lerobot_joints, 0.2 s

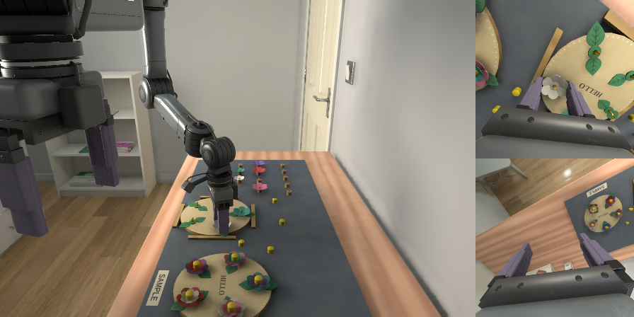R joints -24 102 9 126 -71 0 130, 326 -430 374, 0 0 -100, 0 100 0, 94. L joints -7 3 -37 86 8 -78 62, 306 47 40, 0 0 -100, -55 84 0, 48. Torso joints 747. Base. Camera 580 -662 530, -28 89 -37, 96 29 -1
{"right_j1.pos": -23.7, "right_j2.pos": 102.0, "right_j3.pos": 9.2, "right_j4.pos": 126.2, "right_j5.pos": -71.5, "right_j6.pos": 0.2, "right_j7.pos": 129.7, "right_grip.pos": 100, "left_j1.pos": -7.0, "left_j2.pos": 3.2, "left_j3.pos": -36.7, "left_j4.pos": 85.6, "left_j5.pos": 8.5, "left_j6.pos": -78.1, "left_j7.pos": 61.6, "left_grip.pos": 51, "t1.pos": 747.0, "forward.pos": 0.0, "left.pos": 0.0, "turn_left.pos": 0.0}

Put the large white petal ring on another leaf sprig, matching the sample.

{"right_j1.pos": -23.7, "right_j2.pos": 102.0, "right_j3.pos": 9.2, "right_j4.pos": 126.2, "right_j5.pos": -71.5, "right_j6.pos": 0.2, "right_j7.pos": 129.7, "right_grip.pos": 100, "left_j1.pos": -7.0, "left_j2.pos": 3.3, "left_j3.pos": -36.7, "left_j4.pos": 85.6, "left_j5.pos": 8.3, "left_j6.pos": -78.1, "left_j7.pos": 61.7, "left_grip.pos": 62, "t1.pos": 747.0, "forward.pos": 0.0, "left.pos": 0.1, "turn_left.pos": 0.0}
